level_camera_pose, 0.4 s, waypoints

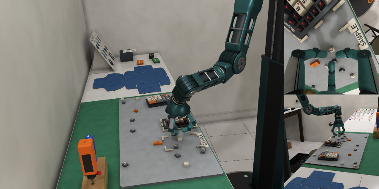R 96 615 1002, 0 100 0, 44 0 -90, 25, tips 0 -21 137, 18 10 136, -18 10 137. Base. Camera 663, -4 39 92, 100 9 0
R524654500500600500544500410025t500500500i500500500m500500500 B500500500

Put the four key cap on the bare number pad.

R524658501501600500579499439025i500500499
